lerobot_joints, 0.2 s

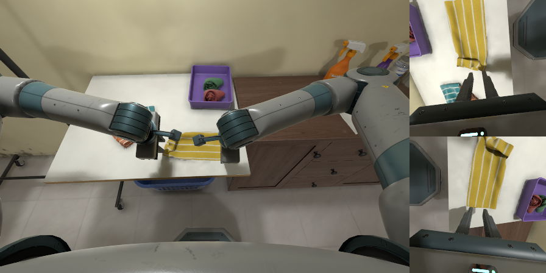R joints 75 25 -98 138 51 -99 23, 449 -68 892, 37 0 -93, 93 0 37, 30. L joints 79 40 -101 142 51 -91 14, 456 156 896, 34 0 -94, -94 1 -34, 27. Torso joints 733. Base. Head 0 56. Camera 126 1 1445, 56 0 -83, 0 -100 0
{"right_j1.pos": 75.5, "right_j2.pos": 24.6, "right_j3.pos": -98.1, "right_j4.pos": 137.7, "right_j5.pos": 50.7, "right_j6.pos": -99.1, "right_j7.pos": 22.6, "right_grip.pos": 24, "left_j1.pos": 79.0, "left_j2.pos": 39.8, "left_j3.pos": -100.7, "left_j4.pos": 141.8, "left_j5.pos": 51.3, "left_j6.pos": -90.7, "left_j7.pos": 13.6, "left_grip.pos": 21, "t1.pos": 732.6, "forward.pos": 0.0, "left.pos": 0.0, "turn_left.pos": 0.0, "pan.pos": 0.0, "tilt.pos": 56.0}

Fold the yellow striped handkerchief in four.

{"right_j1.pos": 78.0, "right_j2.pos": 28.0, "right_j3.pos": -91.7, "right_j4.pos": 133.2, "right_j5.pos": 64.1, "right_j6.pos": -95.7, "right_j7.pos": 20.3, "right_grip.pos": 24, "left_j1.pos": 83.0, "left_j2.pos": 42.5, "left_j3.pos": -97.5, "left_j4.pos": 137.7, "left_j5.pos": 63.9, "left_j6.pos": -87.1, "left_j7.pos": 6.3, "left_grip.pos": 16, "t1.pos": 732.5, "forward.pos": -0.1, "left.pos": -0.1, "turn_left.pos": 0.0, "pan.pos": 0.2, "tilt.pos": 55.8}
